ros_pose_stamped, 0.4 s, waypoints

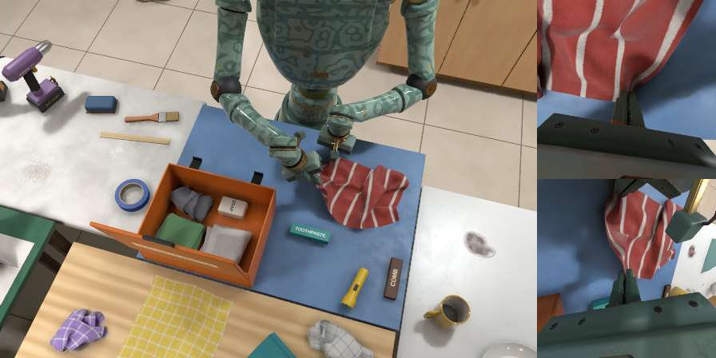R 474 -1 111, 2 49 -87, -10 87 49, 2. L 333 59 24, 6 -2 -100, -38 -93 0, 2. Base. Camera 1149 -86 1368, -47 -4 -88, -5 100 -2
right_pose: {position: {x: 0.4741, y: -0.0014, z: 0.1112}, orientation: {x: -0.045, y: 0.966, z: 0.253, w: 0.021}}
right_gripper: {position: 0.0019}
left_pose: {position: {x: 0.3335, y: 0.0594, z: 0.0240}, orientation: {x: 0.981, y: -0.191, z: 0.029, w: 0.006}}
left_gripper: {position: 0.0024}
base: {forward: 0.0000, left: 0.0000, turn_left: 0.000}

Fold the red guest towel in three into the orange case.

right_pose: {position: {x: 0.4755, y: -0.0034, z: 0.1275}, orientation: {x: 0.045, y: 0.971, z: 0.234, w: -0.024}}
right_gripper: {position: 0.0000}
left_pose: {position: {x: 0.3331, y: 0.0656, z: 0.0673}, orientation: {x: 0.978, y: -0.205, z: 0.033, w: 0.008}}
left_gripper: {position: 0.0016}
base: {forward: 0.0002, left: -0.0001, turn_left: 0.000}
